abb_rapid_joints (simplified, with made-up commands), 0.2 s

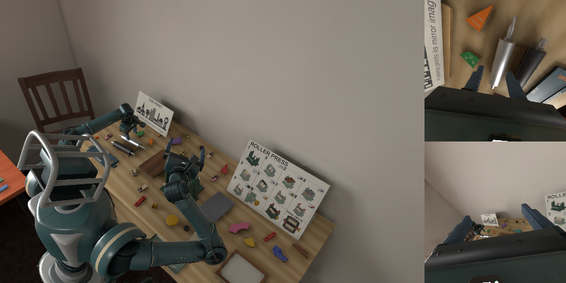R joints 69 38 -5 133 -114 87 48, 414 -165 498, 82 57 -7, 53 -79 -30, 110. L joints 67 49 -57 70 -119 94 -67, 570 424 75, 12 15 -98, -98 -15 -14, 50. Torso joints 360. Base. Camera -154 -721 1298, 57 44 -69, 65 -76 5
T_ROB_R: MoveAbsJ [69.1,37.8,-5.4,132.6,-114.3,87.3,47.6], v10, fine, tool0;
T_ROB_R: g_MoveTo 110.0;
T_ROB_L: MoveAbsJ [67.1,49.0,-57.0,69.8,-119.4,94.1,-66.7], v10, fine, tool0;
T_ROB_L: g_MoveTo 49.6;
Set_torso [360.1];
Set_base [0.0,0.0,0.0];

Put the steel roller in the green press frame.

T_ROB_L: MoveAbsJ [65.2,49.8,-57.2,71.2,-119.3,92.5,-66.2], v80, fine, tool0;
Set_base [-0.1,0.0,0.0];
